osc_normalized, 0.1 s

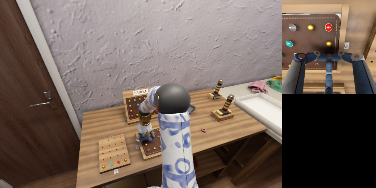R 485 -53 37, -1 0 -100, 52 85 -1, 12, tips 0 -13 133, 12 7 133, -13 7 133. Base. Camera 24 123 729, 78 -26 -57, -32 -95 0

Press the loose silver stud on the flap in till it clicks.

[0.000, 0.000, 0.000, 0.000, 0.000, 0.000, 0.97, 0.000, 0.007, 0.001, -0.009, -0.008, 0.001, 0.007, -0.004, 0.001, 0.000, 0.000, 0.000]
